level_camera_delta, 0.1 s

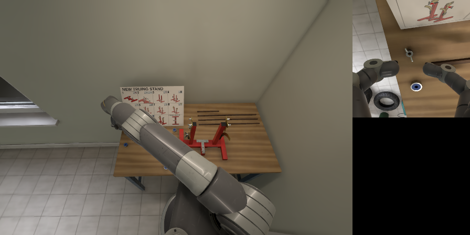R -351 928 511, 1 100 0, 99 -1 -16, 36, tips 0 -31 158, 30 125 157, 0 28 160, -30 125 157. Base. Camera 981, 0 83 55, 100 0 0

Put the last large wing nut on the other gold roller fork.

R500506500500500500498t500502500i500500500m500498500r500501500 B500500500
